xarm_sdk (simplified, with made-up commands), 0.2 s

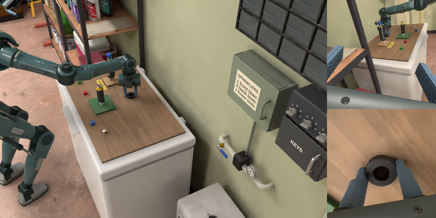R 483 -599 25, 0 0 -100, 66 -75 0, 42. L 438 229 277, 7 -99 -7, -91 -4 -41, 110. Base. Camera -461 -1615 1142, 57 48 -66, 65 -76 1
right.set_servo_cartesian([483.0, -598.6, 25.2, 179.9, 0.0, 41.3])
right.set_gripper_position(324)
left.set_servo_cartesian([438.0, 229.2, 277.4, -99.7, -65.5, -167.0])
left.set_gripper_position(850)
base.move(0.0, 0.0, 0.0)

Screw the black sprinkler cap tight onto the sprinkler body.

right.set_servo_cartesian([483.0, -598.5, 31.7, 179.8, 0.0, 41.2])
right.set_gripper_position(247)
